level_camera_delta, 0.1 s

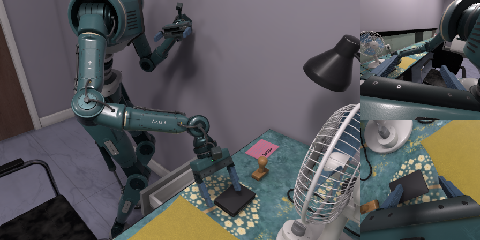R 123 567 550, 36 82 -46, -84 7 -54, 92. L -38 244 1059, -27 7 -96, -94 21 28, 110. Camera 1373, 0 50 86, 100 0 0

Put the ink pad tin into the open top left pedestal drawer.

R508498506518520499500 L500500500
